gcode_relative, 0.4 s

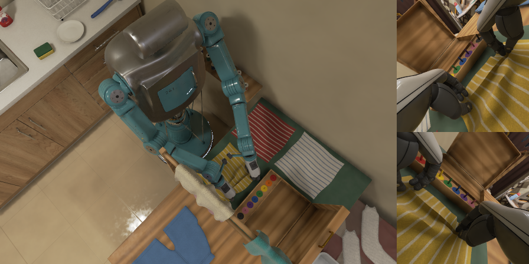R 593 -113 817, 2 0 -100, 100 -1 2, 0, tips 11 47 121, 20 51 124, 5 57 125. L 596 40 818, -2 1 -100, -98 19 3, 14, tips 16 -35 123, 21 -64 125, 4 -63 125. Base. Camera 697 -296 2226, -30 19 -94, 66 75 -6

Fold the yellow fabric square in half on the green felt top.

T2 G91 G1 X-0.4 Y0.3 Z0.2 A-0.1 B0.2 C0.0 S0.0
T2 M100 (thumb) 1.5 -18.0 -6.1
T2 M100 (index) -0.5 13.6 -4.0
T2 M100 (middle) 0.3 7.5 -2.7
